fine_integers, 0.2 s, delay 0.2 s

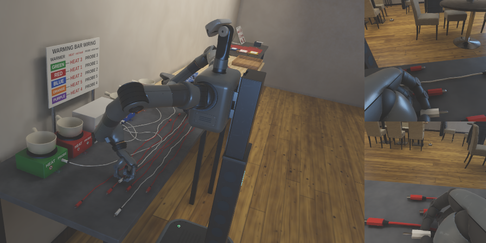R 304 -523 18, -8 -51 -86, -96 26 -7, 0, tips 16 33 108, 25 54 109, 6 44 67, -13 41 60. L 304 387 15, 1 52 -86, 97 19 12, 0, tips 16 -33 108, 25 -54 109, 6 -44 67, -13 -40 59. Base. Camera -207 1378 827, 25 -88 -41, -93 -33 13
30394,-52332,1762,16216,-21685,5298,0,1649,3331,10760,2461,5444,10873,560,4383,6676,-1329,4065,5972,30418,38684,1536,-17113,-21452,-6023,0,1627,-3293,10776,2452,-5371,10949,560,-4384,6704,-1324,-4003,5943,0,0,0

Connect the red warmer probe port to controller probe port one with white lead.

30387,-51814,4589,16189,-21681,5328,0,1791,3786,10555,2462,5051,10673,560,4483,6529,-1326,4113,5860,30369,38239,4362,-17093,-21448,-6049,0,1828,-3794,10577,2452,-4874,10653,560,-4485,6557,-1327,-4224,5800,-12,0,-6
